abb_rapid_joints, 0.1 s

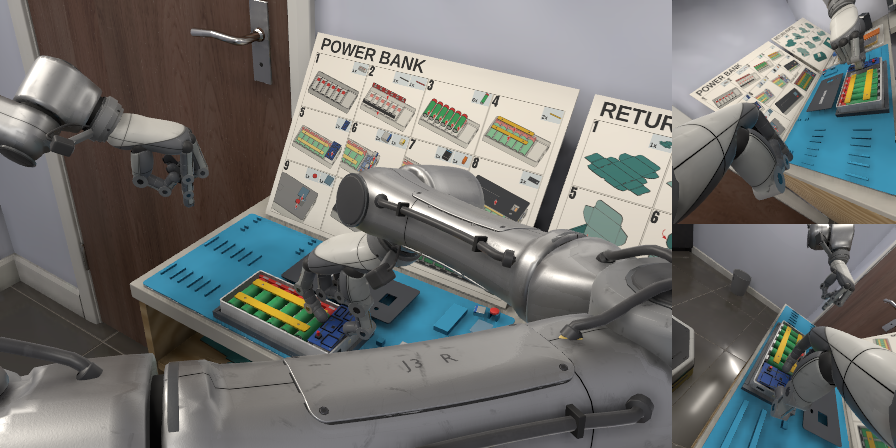R joints 73 54 -79 110 102 -45 -29, 581 -73 41, -2 2 -100, -1 100 2, 14, tips 16 30 123, 18 71 124, 7 49 68, -11 46 60. L joints 65 80 -87 119 41 -16 46, 629 246 82, 19 -17 -97, -72 65 -26, 0, tips 22 -47 87, 19 -51 134, 6 -47 80, -11 -43 72. Torso joints 650. Base. Camera 65 -489 604, 66 53 -53, 63 -78 0
T_ROB_R: MoveAbsJ [73.3,54.1,-78.5,109.7,101.9,-44.5,-29.0], vmax, fine, tool0;
T_ROB_R: g_MoveTo 13.9;
T_ROB_R: Set_thumb [16.2,29.7,122.5];
T_ROB_R: Set_index [18.4,70.9,124.1];
T_ROB_R: Set_middle [7.0,48.5,67.9];
T_ROB_R: Set_ring [-11.0,46.5,59.7];
T_ROB_L: MoveAbsJ [64.6,80.0,-87.1,119.4,41.2,-16.5,45.6], vmax, fine, tool0;
T_ROB_L: g_MoveTo 0.0;
T_ROB_L: Set_thumb [22.4,-47.3,86.7];
T_ROB_L: Set_index [18.7,-50.5,134.1];
T_ROB_L: Set_middle [6.3,-46.8,80.1];
T_ROB_L: Set_ring [-10.6,-43.4,71.6];
Set_torso [650.1];
Set_base [0.0,0.0,0.0];

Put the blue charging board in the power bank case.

T_ROB_R: MoveAbsJ [73.8,52.5,-78.0,106.6,105.6,-47.6,-29.1], vmax, fine, tool0;
T_ROB_R: g_MoveTo 0.0;
T_ROB_R: Set_thumb [17.2,40.0,119.5];
T_ROB_R: Set_index [19.3,60.5,120.1];
T_ROB_R: Set_middle [7.1,47.9,68.2];
T_ROB_R: Set_ring [-11.0,45.7,60.3];
T_ROB_L: Set_thumb [22.4,-47.4,87.0];
T_ROB_L: Set_index [18.9,-51.5,134.4];
T_ROB_L: Set_middle [6.3,-46.8,80.0];
T_ROB_L: Set_ring [-10.6,-43.4,71.5];
